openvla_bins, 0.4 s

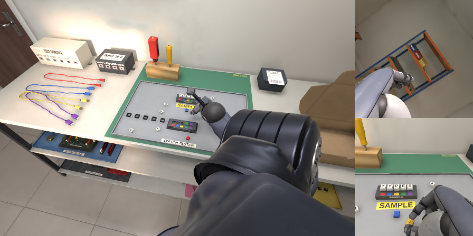R 73 -33 762, -46 31 83, 53 -65 54, 1, tips 15 36 125, 16 60 126, 7 43 68, -10 41 60, -21 40 55. L -600 42 74, -61 -68 40, 79 -46 42, 96, tips 15 12 123, 21 -106 124, 4 -106 125, -13 -107 122, -28 -104 102. Base. Head -52 50. Camera 1480, 0 -64 -77

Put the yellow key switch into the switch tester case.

106 145 117 128 96 89 0 128 128 128 128 128 128 128 128 128 128 128 128 128 128 128 128 128 128 128 128 128 255 128 128 128 128 128 128 128 128 128 128 128 128 128 128 128 128 128 128 128 128
